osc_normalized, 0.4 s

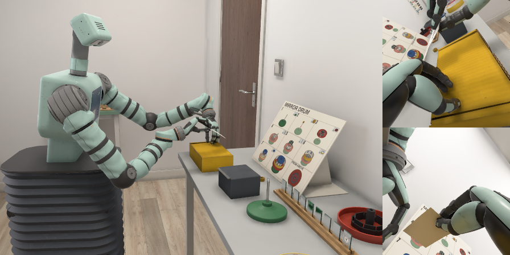R 569 80 159, 93 15 -33, 33 5 94, 0, tips 13 35 104, 17 43 106, 4 44 104. L 587 156 78, -15 -17 -97, -50 87 -8, 22, tips 13 -22 104, 17 -56 105, 3 -57 105. Base. Camera 383 -1323 515, 8 97 -24, 100 -8 0

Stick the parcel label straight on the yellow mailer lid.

[-0.047, -0.009, -0.045, -0.006, -0.016, 0.007, 1.00, 0.000, 0.000, 0.000, 0.000, 0.000, 0.000, 0.000, 0.000, 0.000, 0.079, 0.080, 0.291, 0.000, 0.000, 0.000, 0.46, 0.000, 0.000, 0.000, 0.000, 0.000, 0.000, 0.006, -0.004, 0.000, 0.000, 0.000, 0.000]
